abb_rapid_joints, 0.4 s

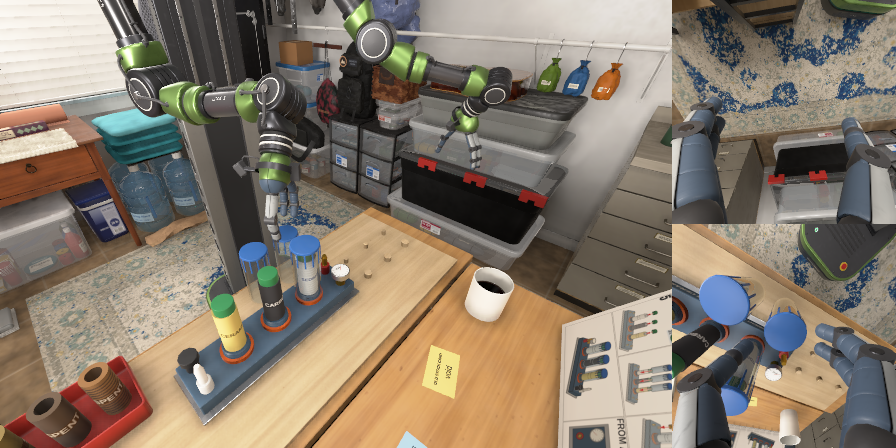R joints -29 8 91 -38 -85 -110, 516 -57 1011, 0 0 -100, -74 67 0, 68, tips 0 -43 146, 12 42 147, -12 42 147. L joints 41 33 46 -26 -110 -43, 442 593 970, 0 0 -100, -100 0 0, 126, tips 0 75 145, 12 -74 147, -12 -74 147. Torso joints 838. Base. Camera 1014 -248 1383, -68 44 -59, 55 84 -1
T_ROB_R: MoveAbsJ [-28.8,8.3,90.7,-37.5,-85.0,-110.1], vmax, fine, tool0;
T_ROB_R: g_MoveTo 68.0;
T_ROB_R: Set_thumb [0.0,-43.2,145.8];
T_ROB_R: Set_index [11.5,42.1,146.5];
T_ROB_R: Set_middle [-11.5,41.7,146.8];
T_ROB_L: MoveAbsJ [40.8,33.5,46.2,-26.5,-110.0,-43.1], vmax, fine, tool0;
T_ROB_L: g_MoveTo 126.1;
T_ROB_L: Set_thumb [0.0,75.2,145.4];
T_ROB_L: Set_index [11.5,-74.1,146.5];
T_ROB_L: Set_middle [-11.5,-74.1,146.5];
Set_torso [837.5];
Set_base [0.0,0.0,0.0];

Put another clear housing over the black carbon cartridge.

T_ROB_R: MoveAbsJ [-28.8,8.4,88.2,-37.7,-83.1,-108.6], vmax, fine, tool0;
T_ROB_R: g_MoveTo 68.4;
T_ROB_R: Set_thumb [0.0,-43.5,145.8];
T_ROB_R: Set_index [11.5,41.9,146.5];
T_ROB_R: Set_middle [-11.5,41.5,146.8];
Set_base [0.1,0.1,0.0];
